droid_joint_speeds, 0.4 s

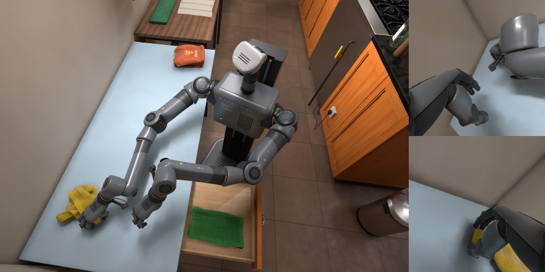R joints 62 39 -53 52 31 -50 55, 831 -321 824, 22 -8 -97, 92 -31 23, 44, tips 17 20 124, 26 77 125, 6 84 124, -16 87 121. L joints 79 9 -45 63 41 -80 38, 698 -116 950, 0 0 -100, -94 34 0, 51, tips 17 -13 124, 27 -81 125, 6 -81 125, -16 -81 121. Torso joints 514. Base. Camera 777 167 1841, -48 -25 -84, -50 87 2

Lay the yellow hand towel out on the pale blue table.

[0.00, -0.01, 0.00, -0.02, 0.00, 0.01, 0.00, 0.34, -0.001, -0.058, 0.004, 0.003, 0.035, 0.002, 0.000, 0.017, 0.003, 0.001, -0.001, 0.000, 0.00, 0.00, 0.00, -0.01, 0.00, 0.01, 0.00, 0.46, 0.000, 0.000, 0.000, 0.000, 0.000, 0.000, 0.000, 0.000, 0.000, 0.000, 0.000, 0.000, 0.000, 0.000, 0.000, 0.000]
